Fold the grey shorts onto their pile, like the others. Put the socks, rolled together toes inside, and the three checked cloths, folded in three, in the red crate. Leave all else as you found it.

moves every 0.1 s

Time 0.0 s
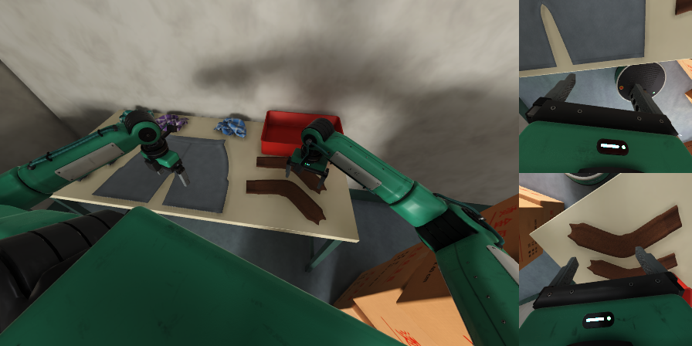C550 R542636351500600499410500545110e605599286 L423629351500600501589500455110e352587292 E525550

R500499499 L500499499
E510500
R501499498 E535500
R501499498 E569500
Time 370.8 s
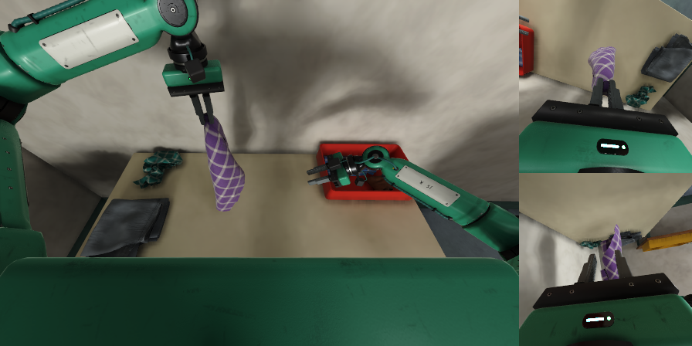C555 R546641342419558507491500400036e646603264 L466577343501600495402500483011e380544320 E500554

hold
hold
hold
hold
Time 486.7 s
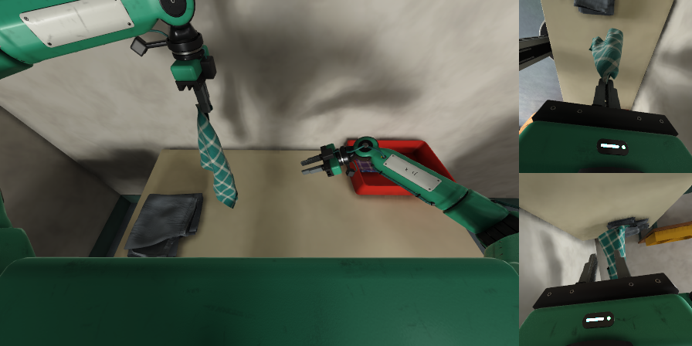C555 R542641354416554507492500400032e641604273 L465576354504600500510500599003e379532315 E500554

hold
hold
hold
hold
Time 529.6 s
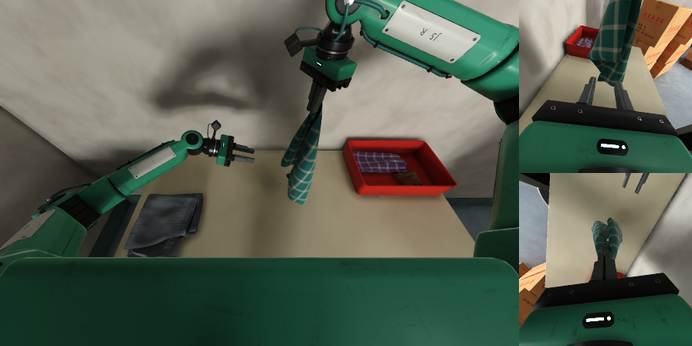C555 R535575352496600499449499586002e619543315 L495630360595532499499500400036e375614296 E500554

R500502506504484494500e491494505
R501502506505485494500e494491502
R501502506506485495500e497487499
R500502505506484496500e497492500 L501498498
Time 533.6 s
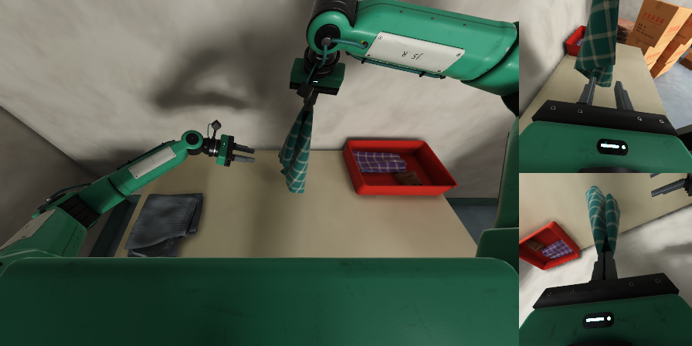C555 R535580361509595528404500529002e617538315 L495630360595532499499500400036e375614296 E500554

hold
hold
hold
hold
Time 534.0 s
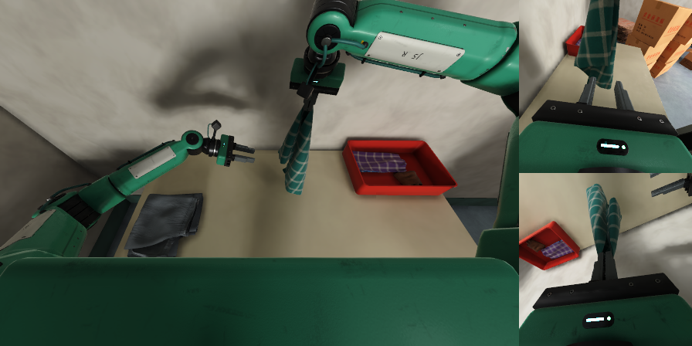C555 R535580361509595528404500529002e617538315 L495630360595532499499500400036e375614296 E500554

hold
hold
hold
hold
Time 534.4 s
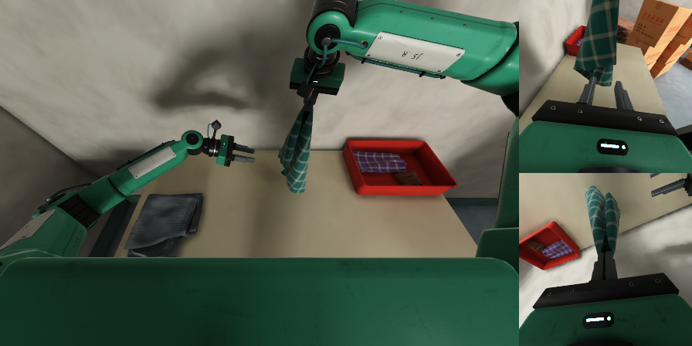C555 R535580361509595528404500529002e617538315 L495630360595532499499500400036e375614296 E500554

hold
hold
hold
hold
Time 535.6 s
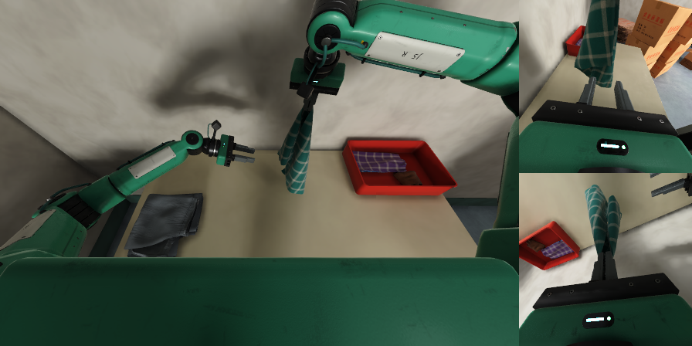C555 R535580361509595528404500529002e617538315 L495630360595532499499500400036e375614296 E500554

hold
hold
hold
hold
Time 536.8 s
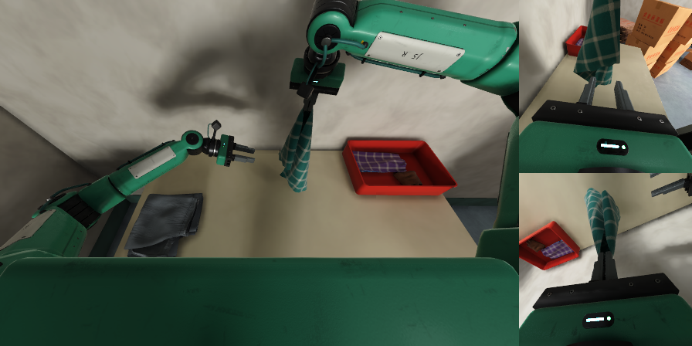C555 R535580361509595528404500529002e617538315 L495630360595532499499500400036e375614296 E500554

hold
hold
hold
hold
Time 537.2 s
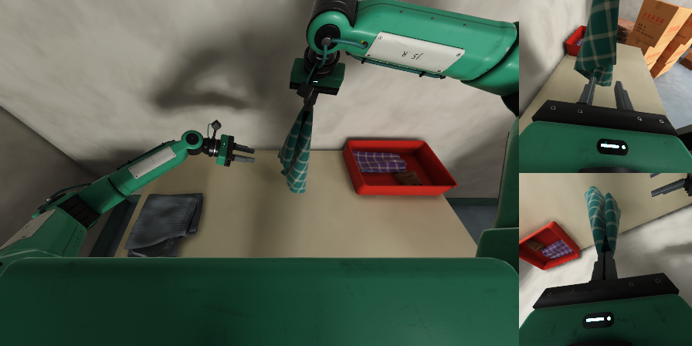C555 R535580361509595528404500529002e617538315 L495630360595532499499500400036e375614296 E500554

hold
hold
hold
hold
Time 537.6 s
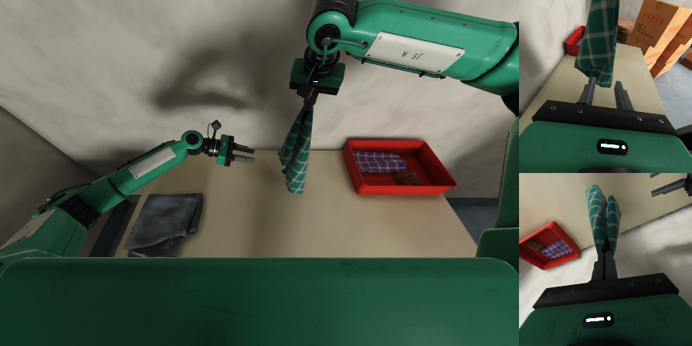C555 R535580361509595528404500529002e617538315 L495630360595532499499500400036e375614296 E500554

hold
hold
hold
hold
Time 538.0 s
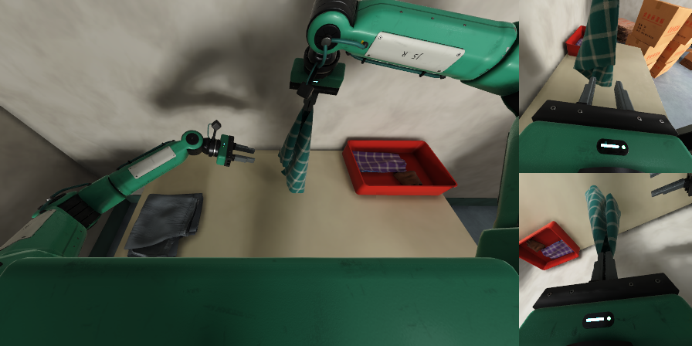C555 R535580361509595528404500529002e617538315 L495630360595532499499500400036e375614296 E500554

hold
hold
hold
hold
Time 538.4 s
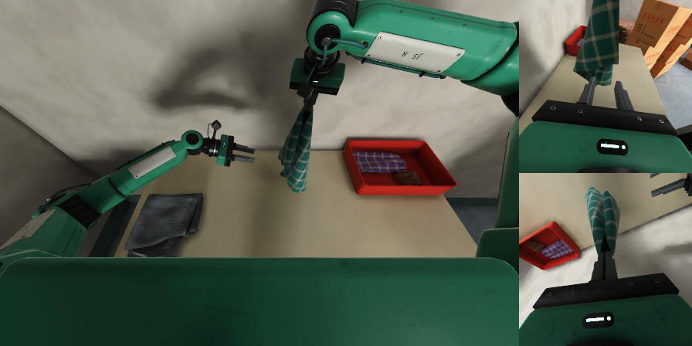C555 R535580361509595528404500529002e617538315 L495630360595532499499500400036e375614296 E500554

hold
hold
hold
hold
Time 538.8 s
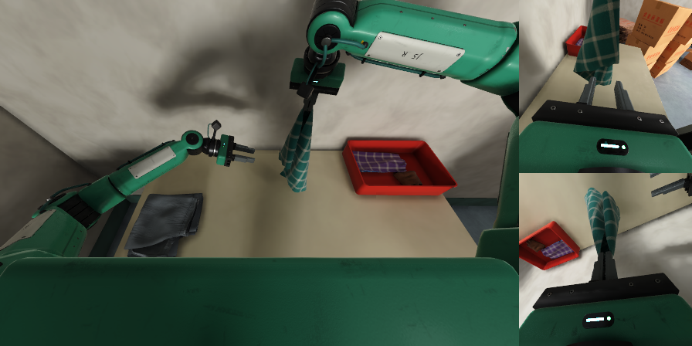C555 R535580361509595528404500529002e617538315 L495630360595532499499500400036e375614296 E500554

hold
hold
hold
hold
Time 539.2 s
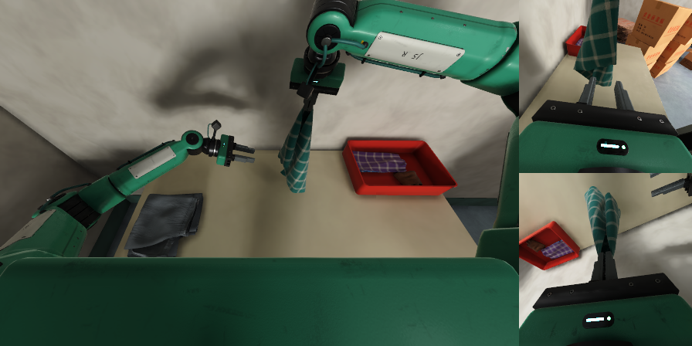C555 R535580361509595528404500529002e617538315 L495630360595532499499500400036e375614296 E500554

L502503500
L504508501
L507515503500499501500
L510521505
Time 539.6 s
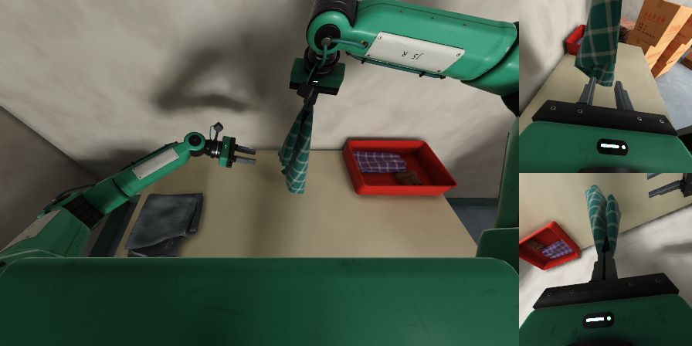C555 R535580361509595528404500529002e617538315 L497633361595532500499500400036e378615297 E500554

L513528506500498501500
L515532507500498501503e519512505
L515533507500498502500
L515533508500498502500
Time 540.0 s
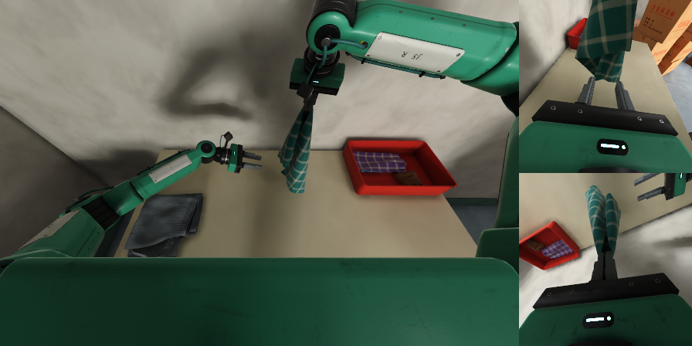C555 R535580361509595528404500529002e617538315 L503647365594534502502500400039e385621298 E500554

L515533508500498502500
L514532508500498502500
L513529506500498501500
L511525505500498501500e519509503
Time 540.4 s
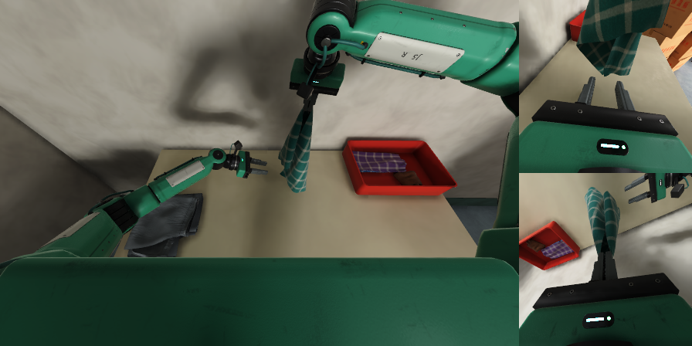C555 R535580361509595528404500529002e617538315 L509661368593535504504500400039e395627298 E500554

L507518504
L504510502
L502504500
hold
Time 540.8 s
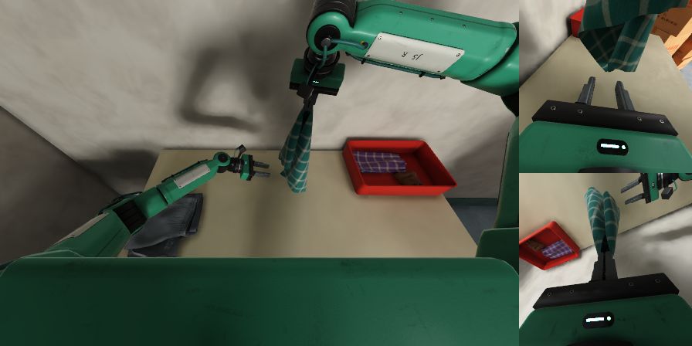C555 R535580361509595528404500529002e617538315 L511667370593536505505500400039e398629299 E500554

hold
hold
hold
hold
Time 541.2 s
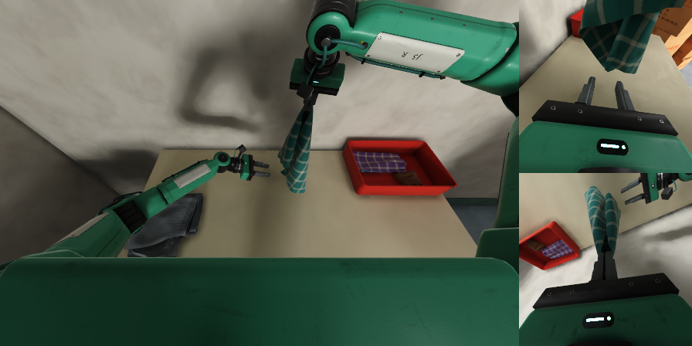C555 R535580361509595528404500529002e617538315 L511667370593536505505500400039e398629299 E500554

hold
hold
hold
hold
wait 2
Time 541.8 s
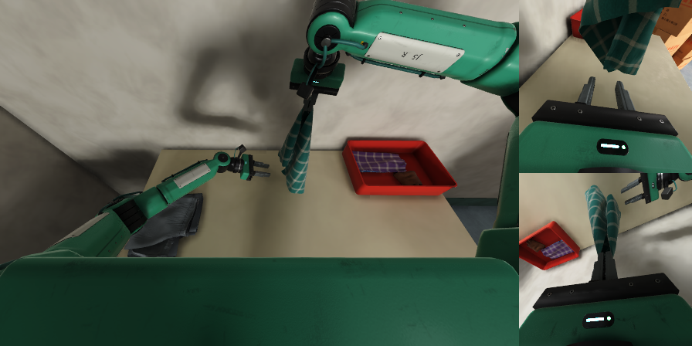C555 R535580361509595528404500529002e617538315 L511667370593536505505500400039e398629299 E500554

hold
hold
hold
hold
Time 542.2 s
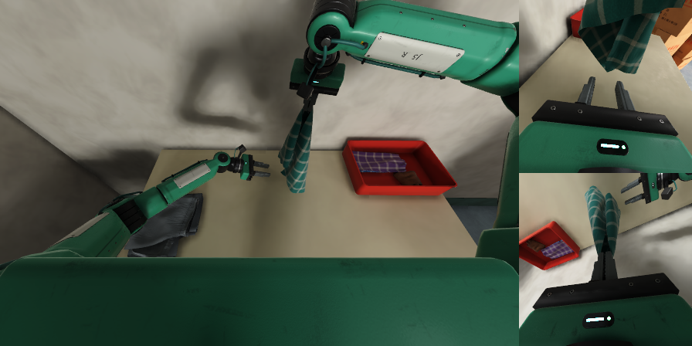C555 R535580361509595528404500529002e617538315 L511667370593536505505500400039e398629299 E500554

hold
hold
hold
hold
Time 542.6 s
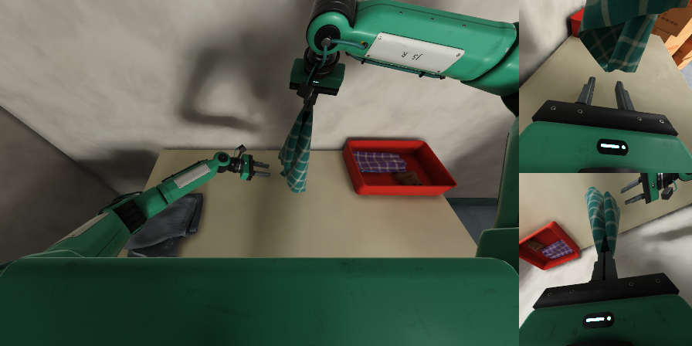C555 R535580361509595528404500529002e617538315 L511667370593536505505500400039e398629299 E500554

hold
L506499500500506498500
L512499501500513496500
L514499501500516495500
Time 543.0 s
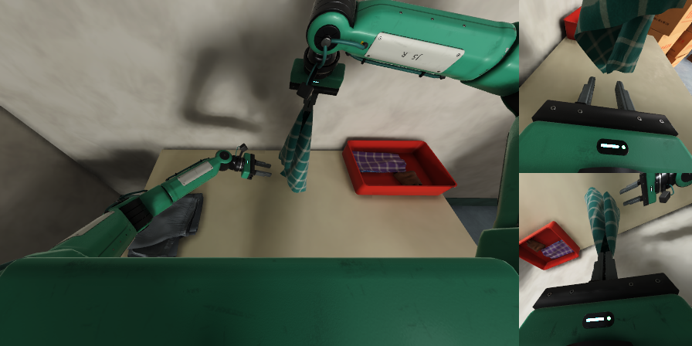C555 R535580361509595528404500529002e617538315 L514667371594533496496500400039e404630302 E500554

L514500500499516495500
L514499498499516495500
L514499496500516495500
L514500496500512496500
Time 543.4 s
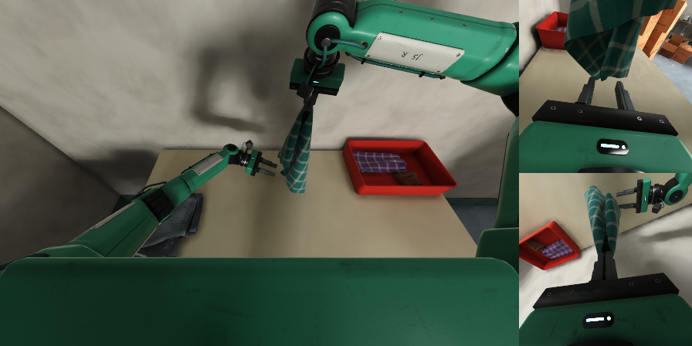C555 R535580361509596528404500529002e617538315 L519667370593527476475499403039e420628308 E500554

L515501495500508498500
L515502494500504499500
L516503493e516497505
L516504492
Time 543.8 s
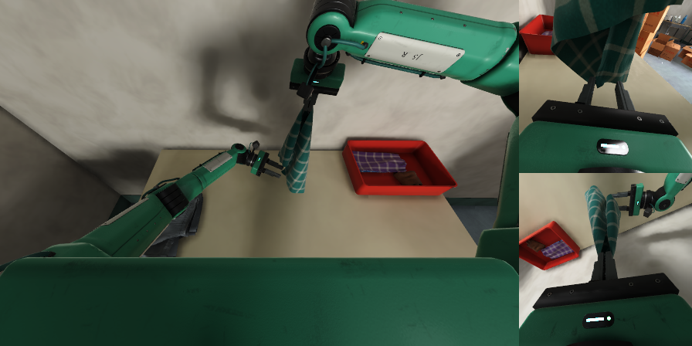C555 R535580361509595528404500529002e617538315 L527668368591524466465500406039e429627311 E500554

L515503492
L509502494
hold
hold
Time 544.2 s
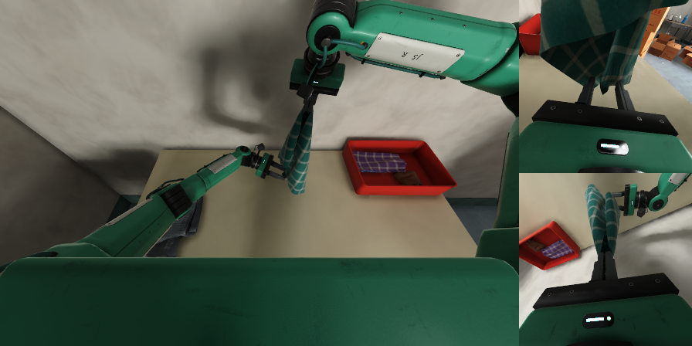C555 R535580361509595528404500529002e617538315 L531670366591524466465500406039e431627311 E500554

hold
hold
L499499498
L498499498
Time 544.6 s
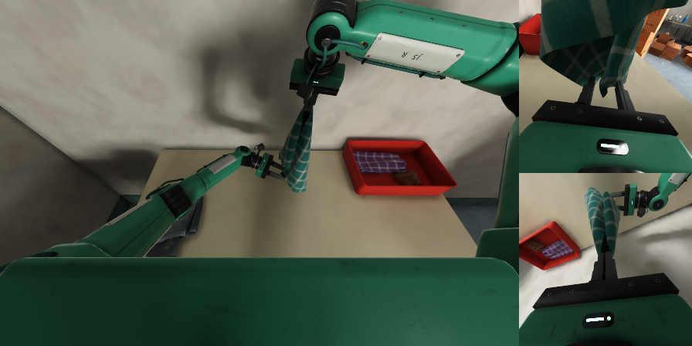C555 R535580361509596528404500529002e617538315 L531670366591524466465500406039e431628311 E500554

hold
hold
hold
hold
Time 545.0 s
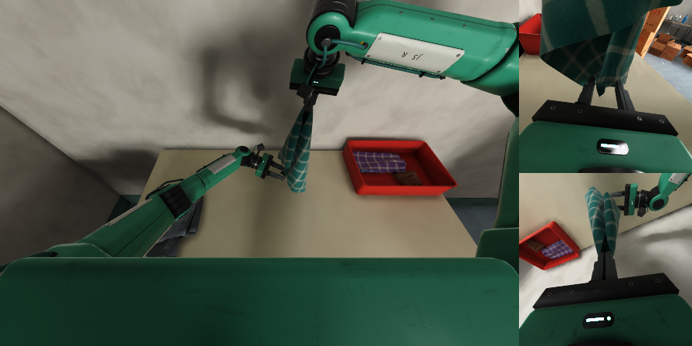C555 R535580361509595528404500529002e617538315 L531670366591524466465500406039e431628310 E500554

hold
hold
hold
hold
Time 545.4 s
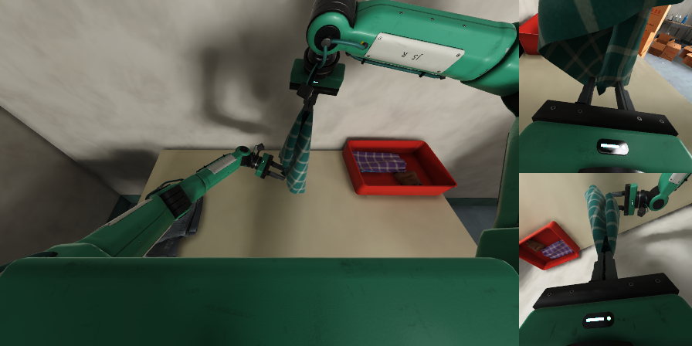C555 R535580361509595528404500529002e617538315 L531670366591524466465500406039e431628310 E500554

hold
hold
hold
hold
hold
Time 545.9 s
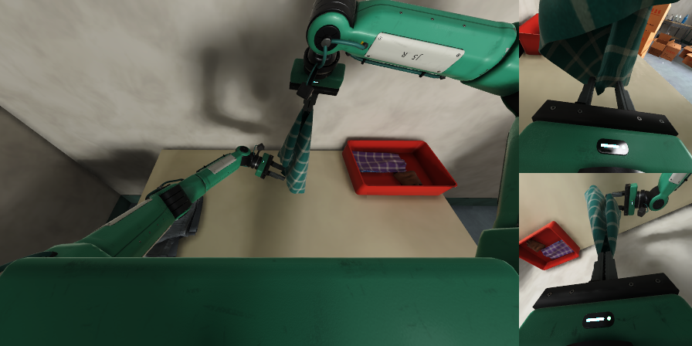C555 R535580361509595528404500529002e617538315 L531670366591524466465500406039e431628310 E500554

hold
hold
hold
hold
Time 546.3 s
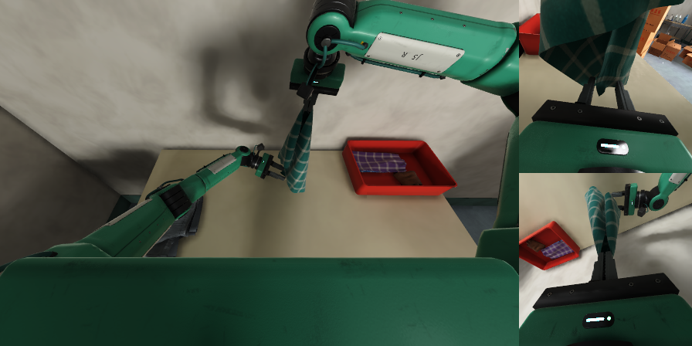C555 R535580361509595528404500529002e617538315 L531670366591524466465500406039e431628310 E500554

hold
hold
hold
hold
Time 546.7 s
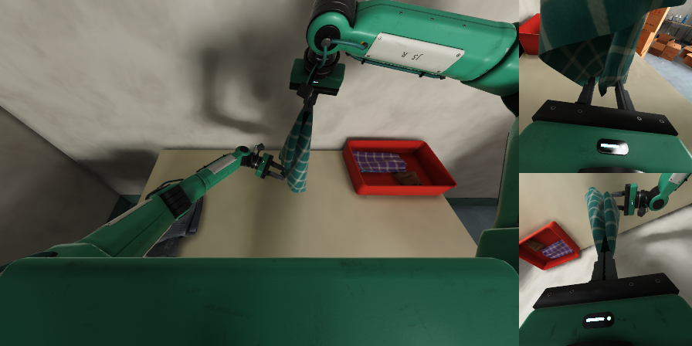C555 R535580361509595528404500529002e617538315 L531670366591524466465500406039e431628310 E500554

hold
hold
L499498499500501500493
hold
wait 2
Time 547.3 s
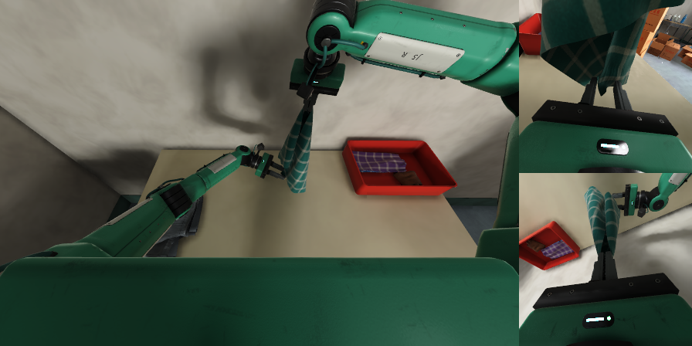C555 R535580361509596528404500529002e617538315 L530670366591524465464500407032e431627311 E500554

L500499499500500500492
hold
hold
hold
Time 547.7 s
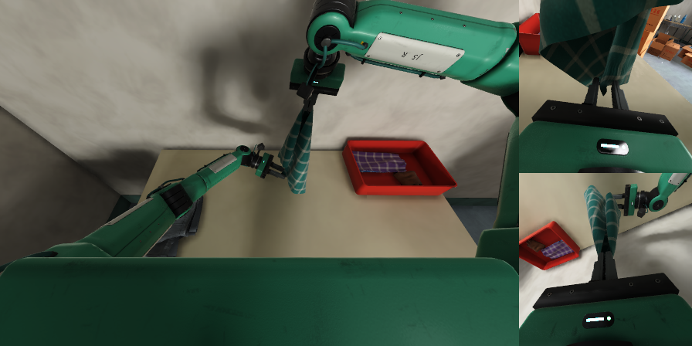C555 R535580361509595528404500529002e617538315 L531670366591524465464500407024e432627311 E500554

L499499499501500500490
L499499499501500500490
hold
hold
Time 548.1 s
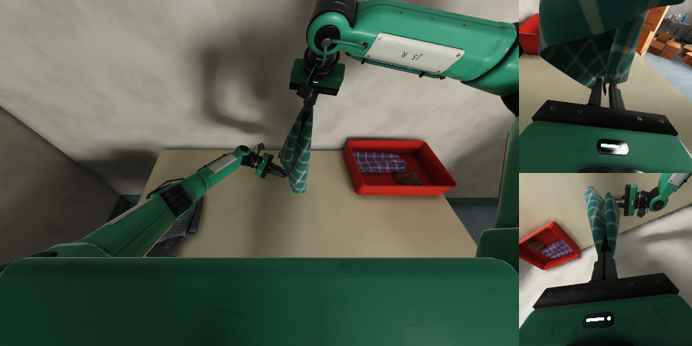C555 R535580361509595528404500529002e617538315 L531670366591524465464500407014e431627311 E500554

L499498499500500500494
hold
L500499499500500500503
L500499499
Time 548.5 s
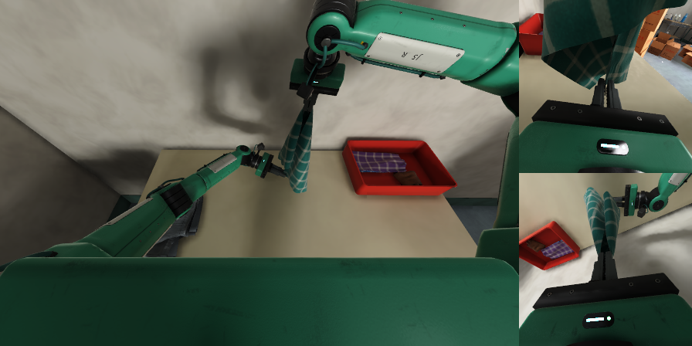C555 R535580361509595528404500529002e617538315 L531670366591524465464500407008e432627311 E500554

hold
L499499499500499500495
hold
hold
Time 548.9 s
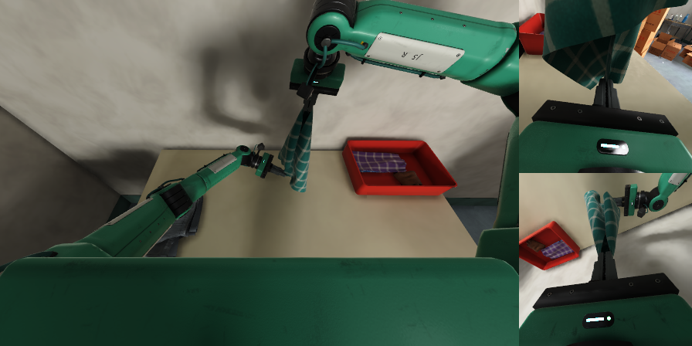C555 R535580361509596528404500529002e617538315 L531670367591524466465500406002e431627311 E500554

hold
hold
hold
hold
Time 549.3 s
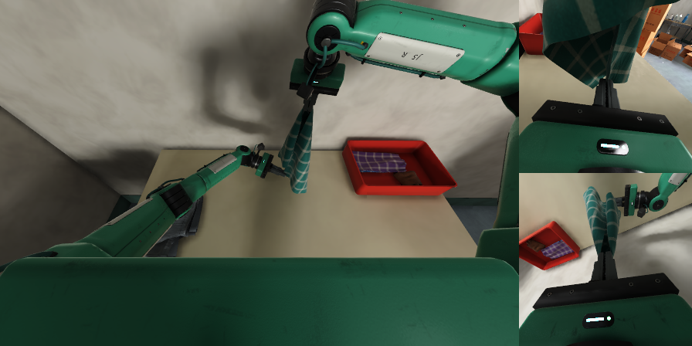C555 R535580361509595528404500529002e617538315 L531670367591524466465500406002e431627311 E500554

hold
hold
hold
hold
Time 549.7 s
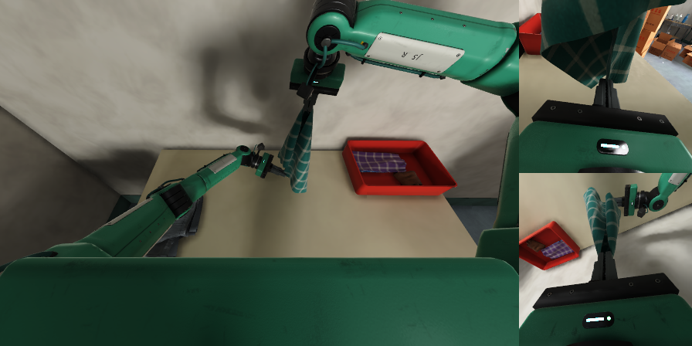C555 R535580361509595528404500529002e617538315 L531670367591524466465500406002e431627311 E500554

hold
hold
hold
hold
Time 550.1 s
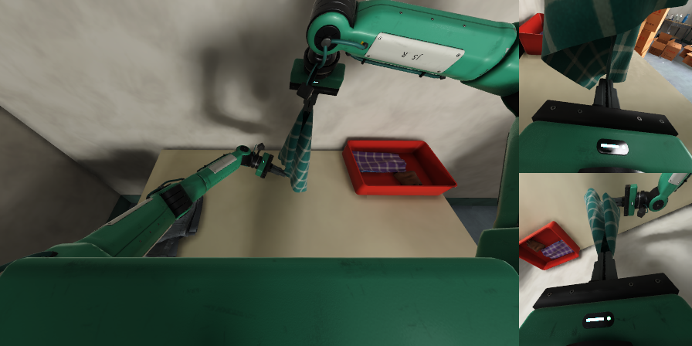C555 R535580361509595528404500529002e617538315 L531670367591524466465500406002e431627311 E500554

hold
hold
hold
R499499499500501500500 L499498495
R499499499499504501500 L498497490500499501500
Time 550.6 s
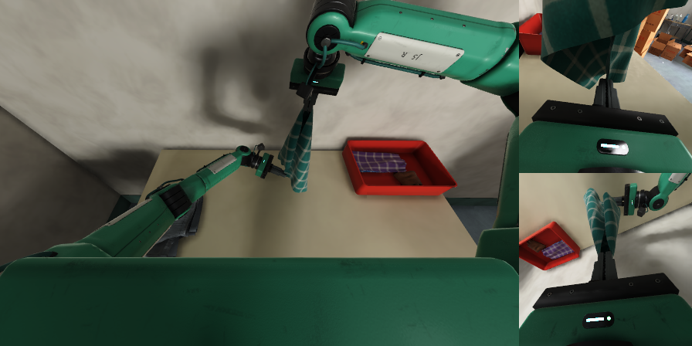C555 R535580361509596528405500531002e617538315 L531669365591525466465500406002e431628310 E500554

R499500499499508501500 L497497482500497502500
R499500500499511501500 L495497474501496502500
R499500501498514501500 L494495469501495502500e464510482
R500501501498516501500 L493494466501494503500
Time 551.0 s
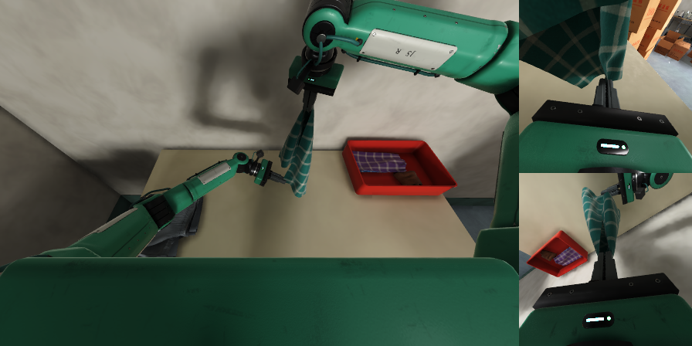C555 R535580362511596524410499545002e615538316 L529668356592528472471500404002e417632304 E500554

R501501501498517501500 L494494466501494503500
R501502501498517502500 L494494467501494503500
R501502501498517502500 L494495470500494504500
R501502501498517501500 L493495473500494504500e474495491
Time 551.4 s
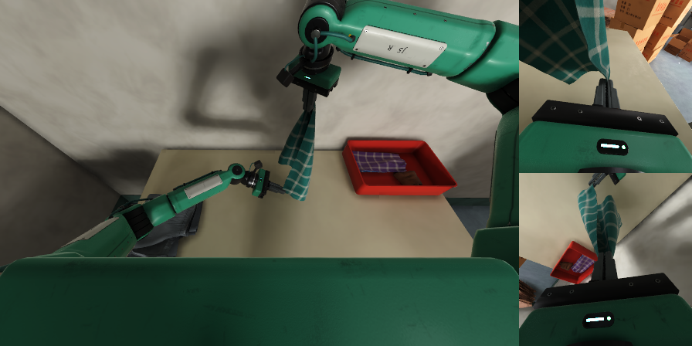C555 R536581363514598517427499568002e613539318 L526666341592534482481499402002e403633297 E500554

R501502501498517502500 L493493476501494504500
R501503501498517503500 L492493479501495504500
R501503501499517503500e499501501 L492493480500496505500
R502503502499517503500 L492493481500496505500
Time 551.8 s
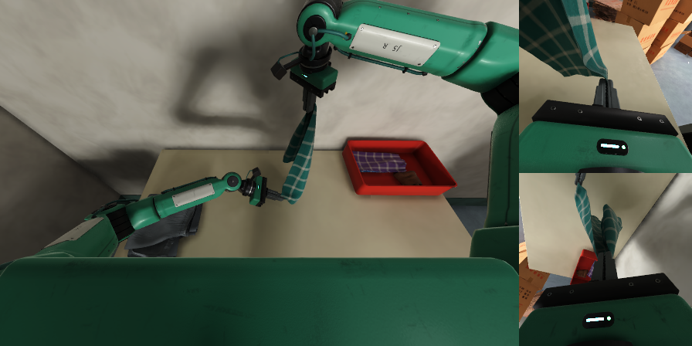C555 R537583364514598511447498584002e612539319 L523664332591540490489499401002e392629295 E500554

R502503502499517504500 L491493481500495506500
R502504502499517504500 L490493482500495506500
R503504502500517504500 L490492482500496506500
R504505502500517504500 L491492482500496506500
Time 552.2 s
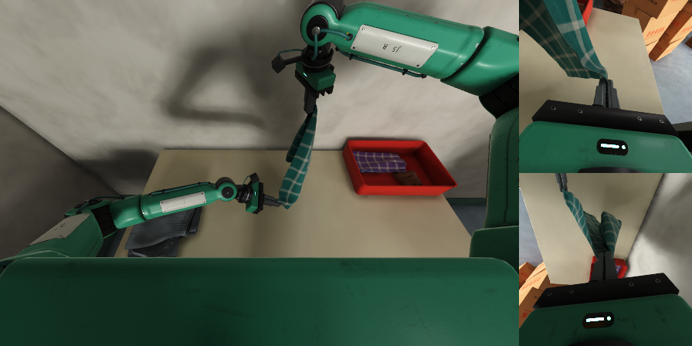C555 R538585366510599506470497595002e613541318 L518661325587548496496499400002e385623296 E500554

R504505502500517504500 L490492483499496507500
R503505502500517504500 L490492484499496507500
R503505502500517504500 L489492485500496506500
R504506502499516504500 L489492486500495506500
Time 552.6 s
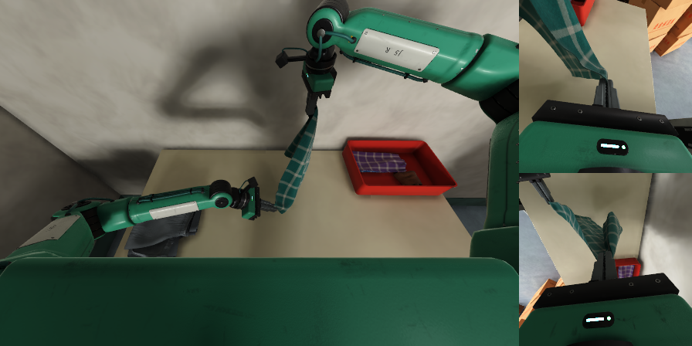C555 R540588367506600504495496600002e615544318 L514658319582557502503499400002e380621294 E500554

R504506501499516504500 L489492488500495506500
R504506501500517504500 L489491489500495506500
R505506501500517504500e505502497 L488491490500496506500
R505506501500517504500 L488491492500496506500
